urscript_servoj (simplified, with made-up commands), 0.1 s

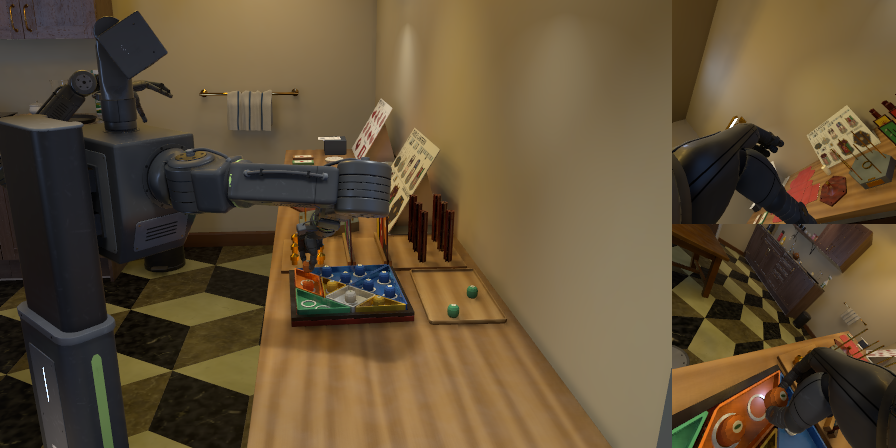R joints 97 67 -119 124 96 -32 -24, 404 -158 74, 2 5 -100, 31 95 5, 13, tips 13 21 104, 13 54 105, 5 38 53, -9 35 47, -18 35 43. L joints 141 113 -98 119 106 -58 -10, 397 430 397, 61 -22 -76, -72 26 -64, 81, tips 13 10 103, 18 -89 104, 3 -90 105, -11 -90 102, -24 -88 86. Torso joints 683. Base. Camera -541 -1108 606, 70 64 -31, 67 -74 0
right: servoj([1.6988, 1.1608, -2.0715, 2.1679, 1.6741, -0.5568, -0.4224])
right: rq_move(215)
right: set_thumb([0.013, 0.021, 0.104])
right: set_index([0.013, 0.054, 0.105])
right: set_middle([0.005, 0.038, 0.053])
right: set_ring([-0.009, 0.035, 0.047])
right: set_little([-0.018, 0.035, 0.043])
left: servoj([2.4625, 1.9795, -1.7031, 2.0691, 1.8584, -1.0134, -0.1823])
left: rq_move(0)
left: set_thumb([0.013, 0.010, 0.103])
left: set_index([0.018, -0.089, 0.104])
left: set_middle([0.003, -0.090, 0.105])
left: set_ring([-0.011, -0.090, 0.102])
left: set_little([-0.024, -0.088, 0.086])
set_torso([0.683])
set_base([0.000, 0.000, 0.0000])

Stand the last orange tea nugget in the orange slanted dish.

right: servoj([1.6935, 1.1535, -2.0696, 2.1658, 1.6797, -0.5584, -0.4351])
right: rq_move(255)
right: set_thumb([0.014, 0.031, 0.102])
right: set_index([0.015, 0.045, 0.103])
right: set_ring([-0.009, 0.036, 0.047])
